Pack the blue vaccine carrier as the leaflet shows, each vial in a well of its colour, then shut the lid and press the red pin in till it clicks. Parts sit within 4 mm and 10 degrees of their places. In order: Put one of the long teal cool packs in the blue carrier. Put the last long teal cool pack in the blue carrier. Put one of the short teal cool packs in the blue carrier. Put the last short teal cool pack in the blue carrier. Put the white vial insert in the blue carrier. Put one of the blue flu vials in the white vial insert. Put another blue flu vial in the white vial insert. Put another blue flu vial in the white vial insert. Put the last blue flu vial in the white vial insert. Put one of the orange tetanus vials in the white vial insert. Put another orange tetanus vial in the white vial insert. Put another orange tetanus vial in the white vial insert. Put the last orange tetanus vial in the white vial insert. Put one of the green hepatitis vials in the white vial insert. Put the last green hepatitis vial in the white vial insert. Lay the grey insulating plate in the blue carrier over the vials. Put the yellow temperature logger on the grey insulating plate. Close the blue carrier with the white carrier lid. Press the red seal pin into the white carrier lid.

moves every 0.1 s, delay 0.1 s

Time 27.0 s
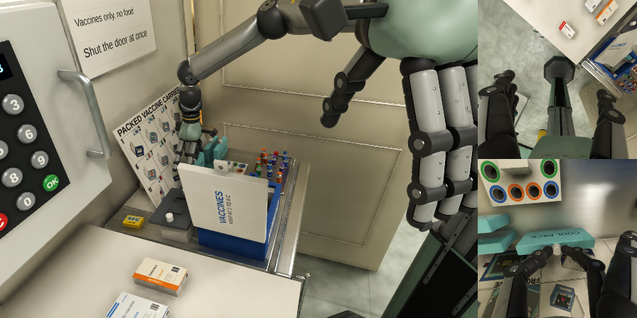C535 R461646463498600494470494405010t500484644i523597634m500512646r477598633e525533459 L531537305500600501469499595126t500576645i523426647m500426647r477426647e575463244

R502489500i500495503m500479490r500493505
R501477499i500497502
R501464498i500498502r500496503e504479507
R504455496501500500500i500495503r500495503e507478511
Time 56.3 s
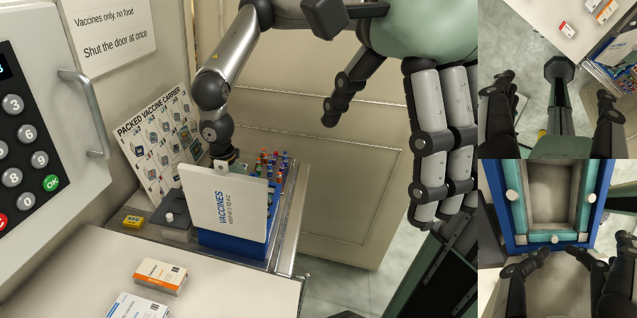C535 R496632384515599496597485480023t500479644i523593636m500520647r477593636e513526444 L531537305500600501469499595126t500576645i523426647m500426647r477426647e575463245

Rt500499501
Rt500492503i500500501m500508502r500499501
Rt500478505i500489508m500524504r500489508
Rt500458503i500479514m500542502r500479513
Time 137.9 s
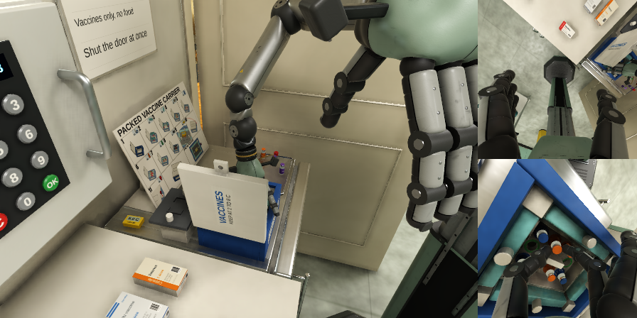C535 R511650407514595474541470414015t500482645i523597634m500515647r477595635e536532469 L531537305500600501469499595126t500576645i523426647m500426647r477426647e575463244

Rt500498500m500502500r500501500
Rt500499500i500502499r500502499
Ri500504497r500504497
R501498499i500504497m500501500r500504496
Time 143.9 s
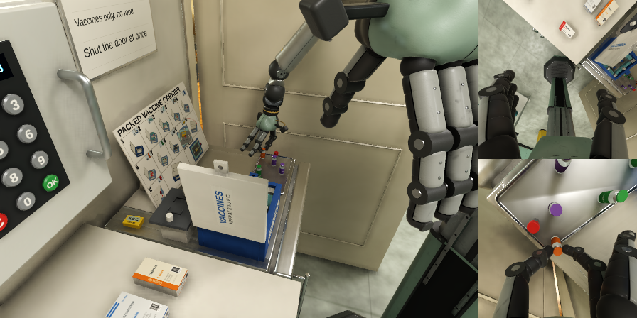C535 R528655493489599491424486436012t500485645i523596635m500515647r477598633e576520487 L531537305500600501469499595126t500576645i523426647m500426647r477426647e575463244

R501489499
R501477499
R501465497
R498458491
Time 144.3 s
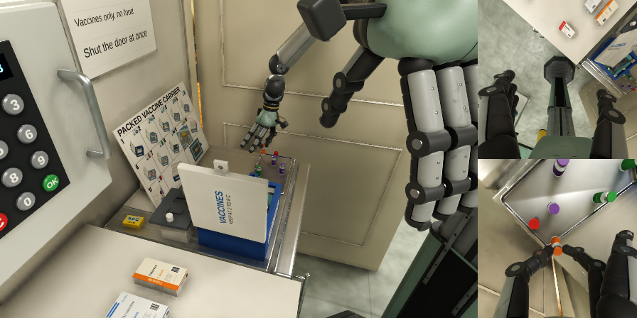C535 R528649493489599491424486436012t500485645i523595636m500515647r477597634e580518488 L531537305500600501469499595126t500576645i523426647m500426647r477426647e575463244

R493461476499501501500
R489470461498502502500
R485481452498503503500
R481488446497504503500e494507500
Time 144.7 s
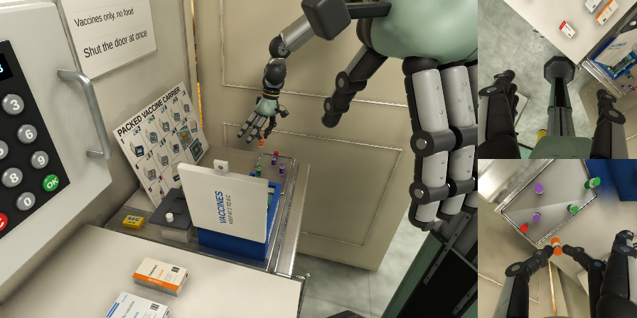C535 R523634481486599490423483438012t500485645i523595636m500515647r477597634e589513488 L532537305500600501469499595126t500576645i523426647m500426647r477426647e575463244

R481492445496504503500e488508500
R482492444497503503500e484508500
R483492445497503503500e479510499
R483491444497504503500
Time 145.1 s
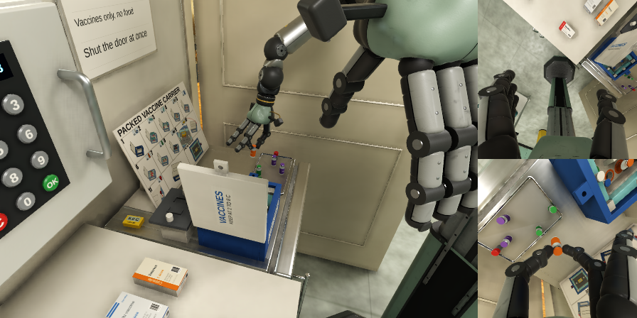C535 R514631457481597487421477443012t500485645i523595636m500515647r477597634e585516488 L531537305500600501469499595126t500576645i523426647m500426647r477426647e575463244

R484492445497504503500
R483492444497503504500
R483492443497503504500
R484494444498504503500
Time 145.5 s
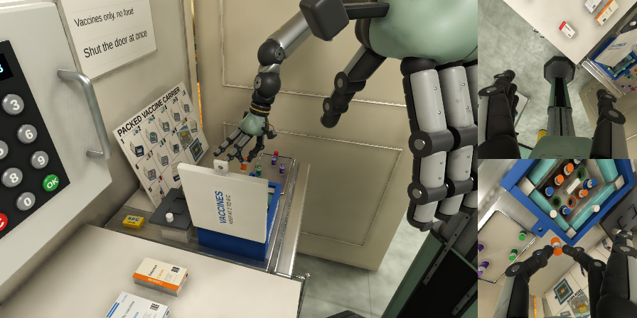C535 R506628432476596484419471449012t500485645i523595636m500515647r477597634e573519487 L531537305500600501469499595126t500576645i523426647m500426647r477426647e575463244

R487505450498503503500
R489517458498502503500
R494529473498502502500
R498536488
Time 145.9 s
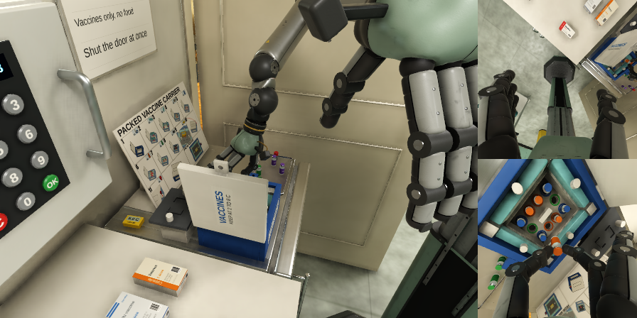C535 R499632412471594483418466453012t500485645i523595636m500515647r477597634e554524481 L531537305500600501469499595126t500576645i523426647m500426647r477426647e575463245

R501534498
R502524500
R502512500
hold
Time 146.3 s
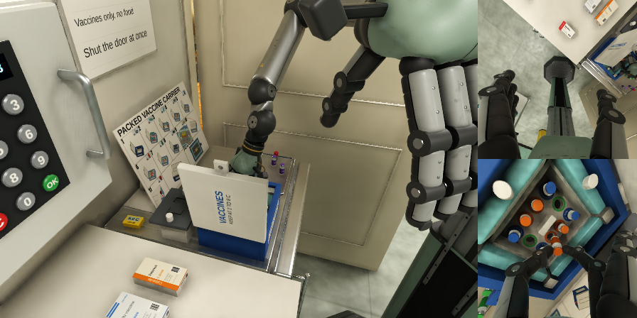C535 R499646411471594483418466454012t500485645i523595636m500515647r477597634e546529476 L531537306500600501469499595126t500576645i523426647m500426647r477426647e575463245

hold
hold
hold
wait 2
R503500499502501500500
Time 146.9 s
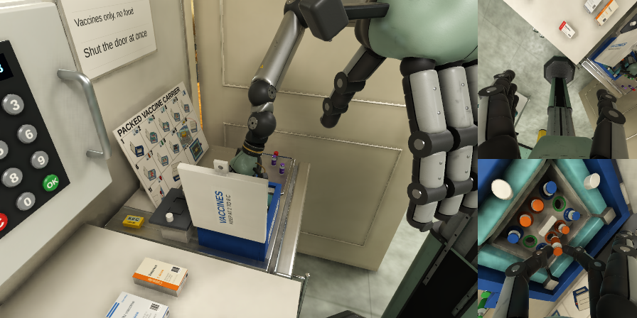C535 R498646411470594483418466454012t500485645i523595636m500515647r477597634e546529476 L531537305500600501469499595126t500576645i523426647m500426647r477426647e575463245

R505501498503501500500
R504503497
R502505498
R501505499e493500496
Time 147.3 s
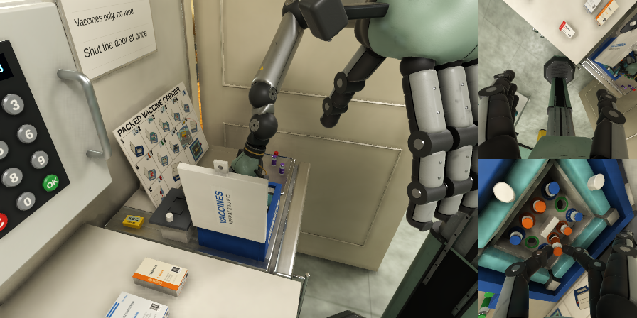C535 R499647410470594485418467453012t500485645i523595636m500515647r477597634e545530475 L531537305500600501469499595126t500576645i523426647m500426647r477426647e575463244

R501504500
R502501500
R504501501
R502501500501500499500
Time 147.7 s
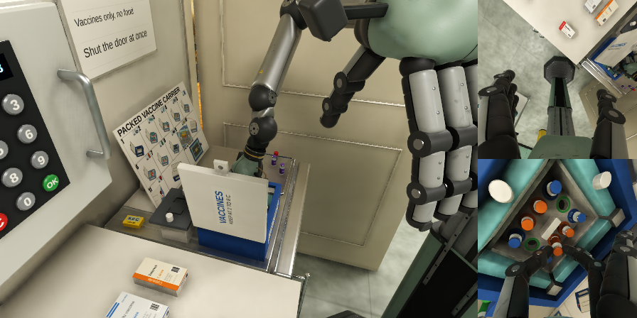C535 R499649411470594485418467453012t500485645i523595636m500515647r477597634e543530474 L531537305500600501469499595126t500576645i523426647m500426647r477426647e575463245

R500502499
R499503498501500498500
R500504498501500498500
R500501499501500499500
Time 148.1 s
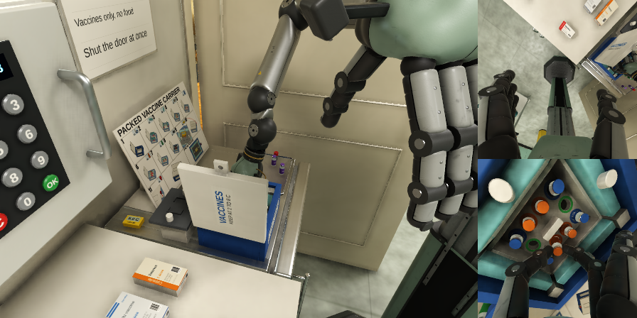C535 R500650411472595486417469453012t500485645i523595636m500515647r477597634e542531473 L531537305500600501469499595126t500576645i523426647m500426647r477426647e575463245

hold
hold
R502499499
Ri500504497m500498500r500502499
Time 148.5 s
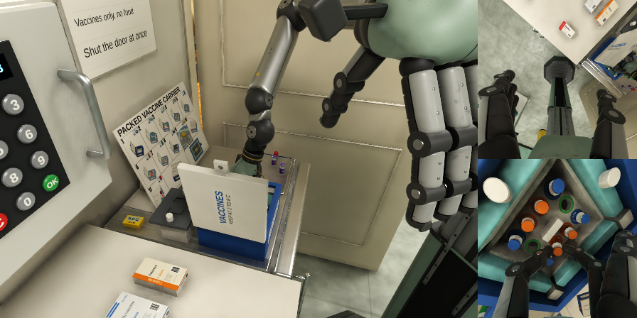C535 R499651410473596487417470453012t500485645i523595636m500515647r477597634e541531473 L531537305500600501469499595126t500576645i523426647m500426647r477426647e575463245

Rt500501500i500501499m500499500r500501500
R501498500t500499500i500499500m500501500
Ri500499501
Rt500499500i500497502
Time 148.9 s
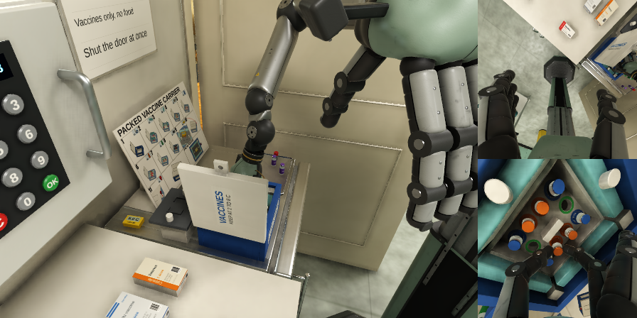C535 R499651410473596487417470453014t500484646i523595635m500516647r477598633e541531473 L531537305500600501469499595126t500576645i523426647m500426647r477426647e575463245

Rt500498500m500501500
Rt500497500i500499501m500502500
Ri500500501
Ri500505496r500503498
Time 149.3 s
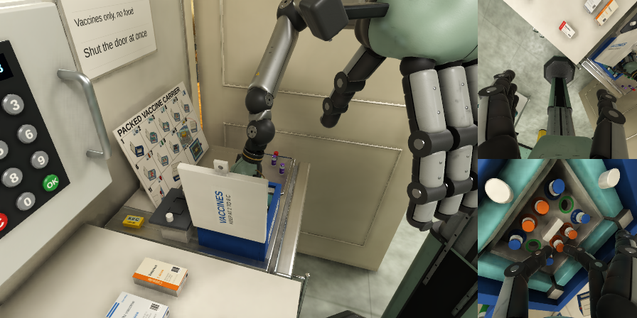C535 R499651410473596487417470453017t500482646i523593637m500517647r477597634e541531473 L531537305500600501469499595126t500576645i523426647m500426647r477426647e575463245

Ri500507494m500500499r500504496
R501497499i500508494m500499500r500504496
R501488500t500500499i500506495r500504497
R502477503500499500500t500499499m500501500
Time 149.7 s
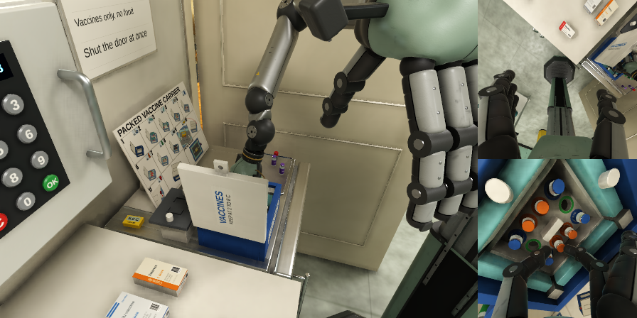C535 R499650410473596487417470453019t500481646i523599632m500518646r477600632e541531473 L531537305500600501469499595126t500576645i523426647m500426647r477426647e575463245

R506468514500496499500t500497500m500503500
R511465528500494497500t500497500
R516475544499491495500t500498500
R520490554499488494500
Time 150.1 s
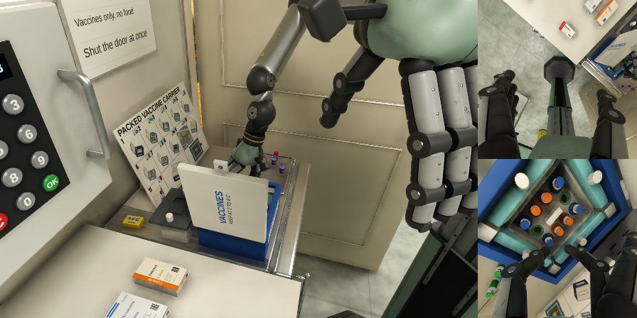C535 R502638417476596486419472449023t500479645i523602630m500520647r477602629e552525480 L531537305500600501469499595126t500576645i523426647m500426647r477426647e575463245

R521497558499487494500
R522499559499487494500
R522500557499488494500
R522503556500488494500
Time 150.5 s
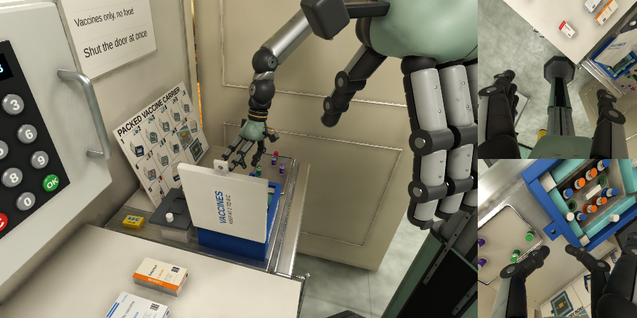C535 R511635441488597480427477435024t500478645i523602630m500520647r477602629e571520486 L531537306500600501469499595126t500576645i523426647m500426647r477426647e575463245

R519515547501490494500
R515528535501492495500
R509531519
R504526507
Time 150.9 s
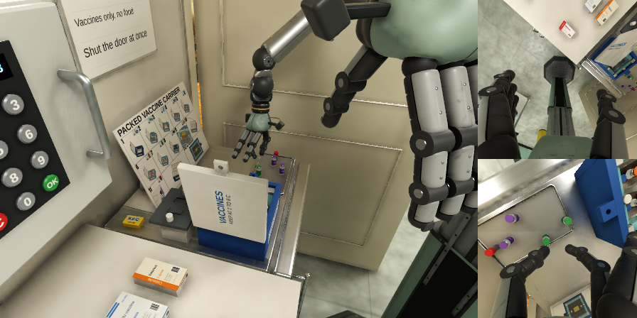C535 R519642462499598478436483425024t500478645i523602630m500520647r477602630e572519487 L532537305500600501469499595126t500576645i523426647m500426647r477426647e575463244

R502513500
R502504499
R502499499500499500500
hold
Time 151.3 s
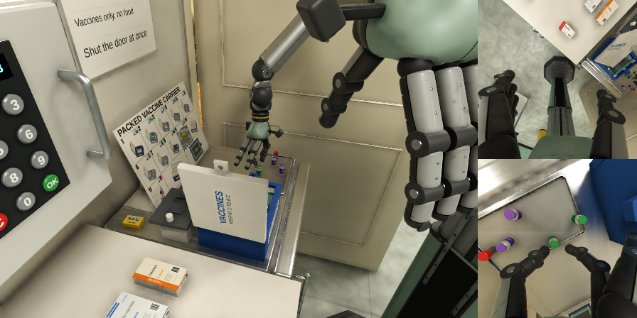C535 R520649464500598479437484424024t500478645i523602630m500520647r477602630e568521486 L531537305500600501469499595126t500576645i523426647m500426647r477426647e575463244

hold
hold
hold
R501499499
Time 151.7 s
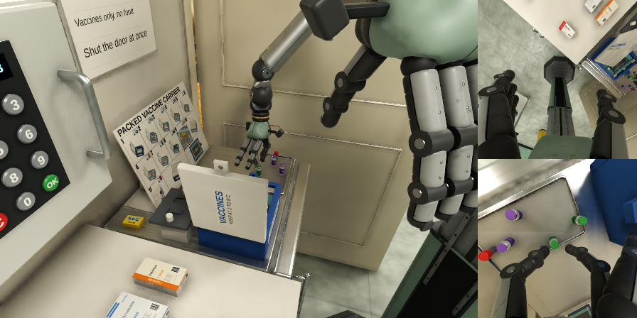C535 R520649464501598478438484423024t500478645i523602630m500520647r477602630e568521486 L531537305500600501469499595126t500576645i523426647m500426647r477426647e575463244

R501499498
hold
R501499499
hold
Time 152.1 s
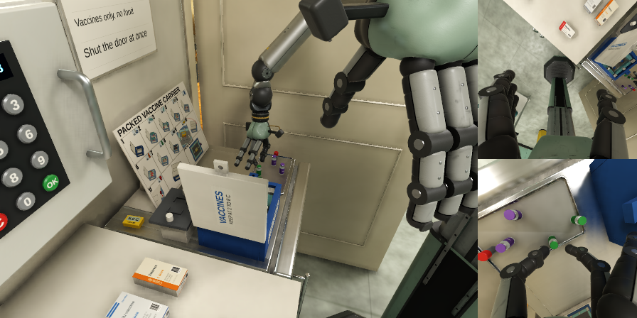C535 R520649464501598478438484423024t500478645i523602630m500520647r477602630e568521486 L531537305500600501469499595126t500576645i523426647m500426647r477426647e575463244

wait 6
R502499500
hold
hold
hold
R502505500501501500500
R503510501
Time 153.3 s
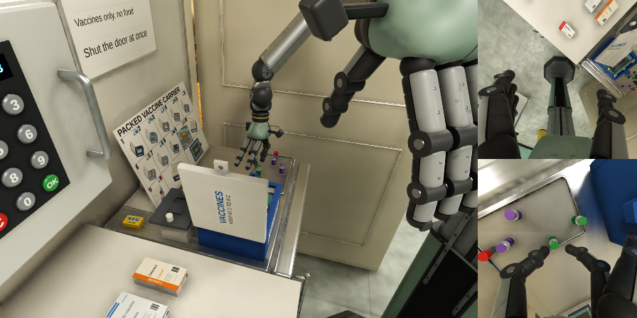C535 R520650464501598478438484424024t500478645i523602630m500520647r477602630e568521486 L531537305500600501469499595126t500576645i523426647m500426647r477426647e575463244

R502512501
R502511500t500502500m500498500
R502507499t500505500m500495500
R501502499t500505500m500495500
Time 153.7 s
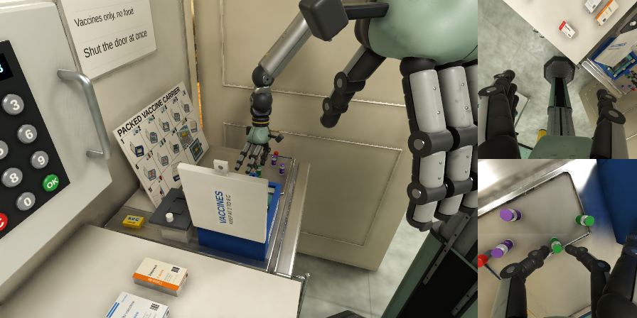C535 R521655465501598479437484424024t500478645i523602630m500520647r477602630e564522485 L531537305500600501469499595126t500576645i523426647m500426647r477426647e575463244

Rt500505500m500495500
Rt500505500m500495500
Rt500505500m500495500
Rt500502499m500497499
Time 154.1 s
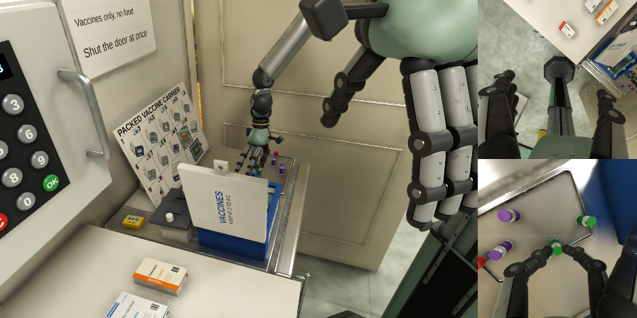C535 R521656464501598479437484424014t500484645i523602630m500515647r477602630e564523484 L531537305500600501469499595126t500576645i523426647m500426647r477426647e575463244

Ri500498502r500498502
Ri500497502m500497498r500497502
R501497500r500498502
R501488500i500498502r500498501
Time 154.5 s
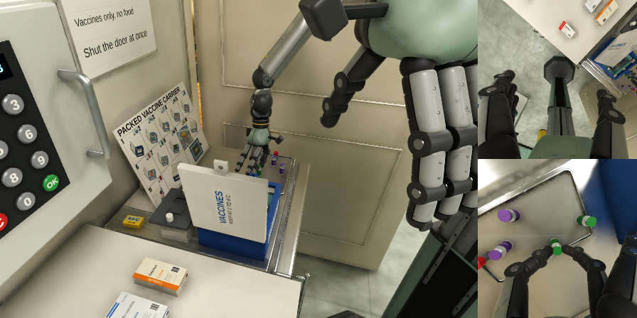C535 R521656464501598479437484424013t500484645i523601631m500514647r477601631e564523484 L531537305500600501469499595126t500576645i523426647m500426647r477426647e575463244

R501477499i500498502r500498502
R501465499e525492506 Le498500501
R501456499i500499501r500498501
R499453491500495501500r500501499
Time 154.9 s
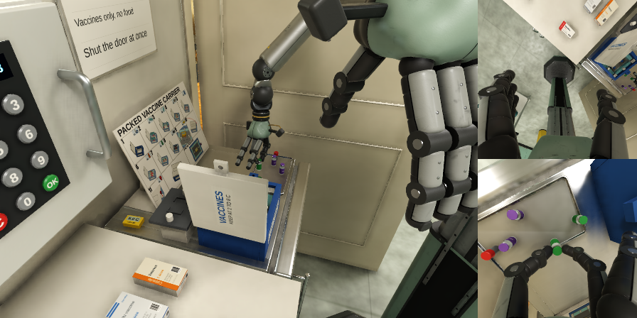C535 R520646464500598479437484424013t500484645i523598633m500514647r477599633e571520486 L531537305500600501469499595126t500576645i523426647m500426647r477426647e575463244

R497457481500488501500r500501499
R490470463499478503500i500501499r500499500
R485486449498469504500
R483494442498465504500
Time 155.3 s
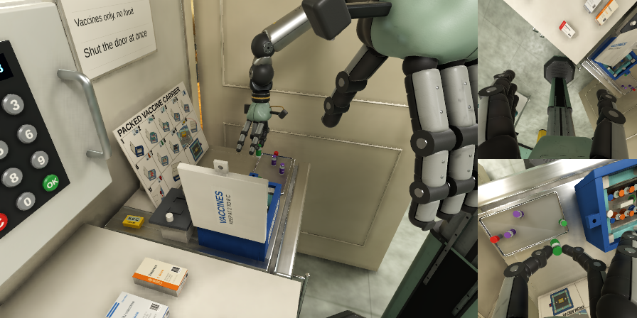C535 R518629456501598479453482414013t500484645i523598633m500514647r477598633e577517487 L532537305500600501469499595126t500576645i523426647m500426647r477426647e575463244

R482498439497464503500
R484500441497465503500
R485499440496464503500
R486499441495464503500
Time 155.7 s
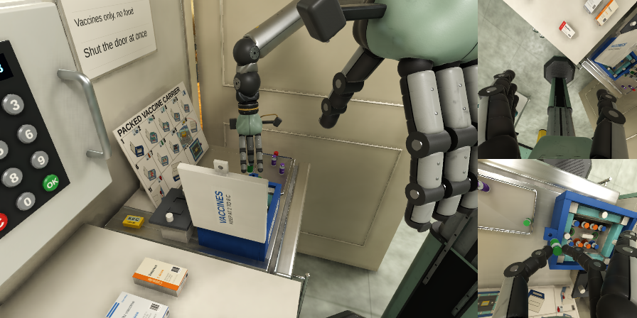C535 R510628430508597477505477403013t500484645i523597634m500514647r477596634e557522482 L531537305500600501469499595126t500576645i523426647m500426647r477426647e575463244

R485500440495464502500e445512467
R485505444496467501500e447510462
R486512449496470501500e450511458
R491526463497479501500
